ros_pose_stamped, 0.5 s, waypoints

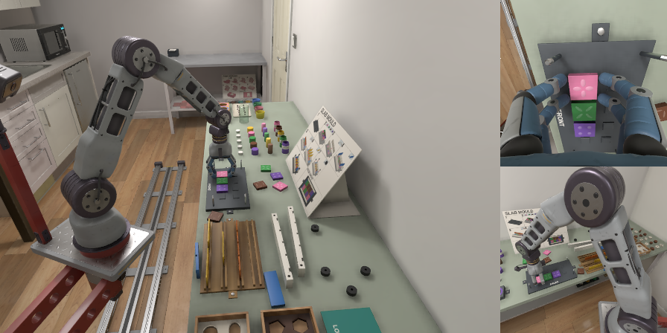R 768 -219 29, 0 0 -100, 44 -90 0, 47, tips 18 -32 146, 18 31 146, -18 31 146, -18 -32 146. Base. Camera -228 -739 708, 80 32 -50, 36 -93 -1
pose: {position: {x: 0.7684, y: -0.2190, z: 0.0292}, orientation: {x: -0.975, y: -0.224, z: -0.001, w: 0.000}}
gripper: {position: 0.0470}
thumb: {thumb_x: 0.0184, thumb_y: -0.0320, thumb_z: 0.1461}
index: {index_x: 0.0184, index_y: 0.0310, index_z: 0.1464}
middle: {middle_x: -0.0184, middle_y: 0.0310, middle_z: 0.1462}
ring: {ring_x: -0.0184, ring_y: -0.0315, ring_z: 0.1461}
base: {forward: 0.0000, left: 0.0000, turn_left: 0.000}

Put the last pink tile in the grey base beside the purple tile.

pose: {position: {x: 0.7709, y: -0.2490, z: 0.0732}, orientation: {x: -0.974, y: -0.228, z: 0.002, w: -0.002}}
gripper: {position: 0.0509}
thumb: {thumb_x: 0.0184, thumb_y: -0.0333, thumb_z: 0.1461}
index: {index_x: 0.0184, index_y: 0.0333, index_z: 0.1464}
middle: {middle_x: -0.0184, middle_y: 0.0334, middle_z: 0.1462}
ring: {ring_x: -0.0184, ring_y: -0.0328, ring_z: 0.1461}
base: {forward: 0.0001, left: 0.0001, turn_left: 0.000}
